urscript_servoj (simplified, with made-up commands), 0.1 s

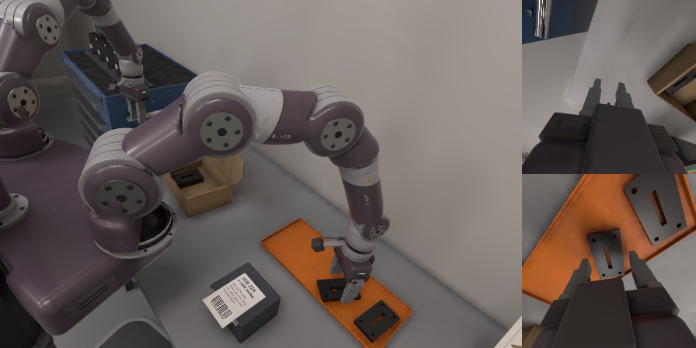R joints 44 55 27 72 0 26 5, 378 -499 38, 0 0 -100, -76 -65 0, 72. L joints 22 47 8 88 0 39 -21, 480 354 162, -3 0 -100, 1 -100 0, 30. Torso joints 786. Base. Camera -141 -523 683, 71 39 -59, 54 -83 9
right: servoj([0.7739, 0.9547, 0.4645, 1.2643, -0.0018, 0.4590, 0.0875])
right: rq_move(61)
left: servoj([0.3754, 0.8153, 0.1379, 1.5416, -0.0078, 0.6725, -0.3602])
left: rq_move(175)
set_torso([0.786])
set_base([0.000, 0.000, 0.0000])

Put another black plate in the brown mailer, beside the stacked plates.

right: servoj([0.7743, 0.9884, 0.4688, 1.2434, -0.0014, 0.4371, 0.0874])
set_base([0.000, 0.000, 0.0004])
